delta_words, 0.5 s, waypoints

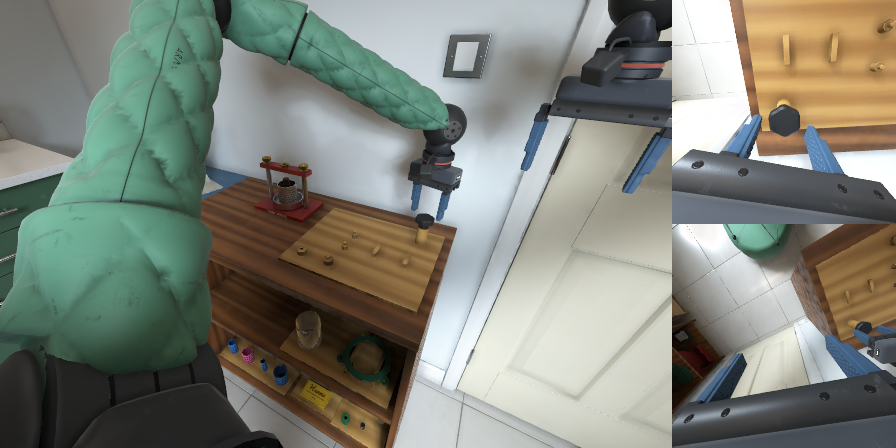R 346 152 376, 0 100 0, -74 0 68, 110. L 231 350 610, 0 100 0, -70 0 72, 60. Camera 1262, 0 54 84, 100 1 0

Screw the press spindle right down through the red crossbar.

R right 0 L left 1 down 23 away 1 tipaway 0
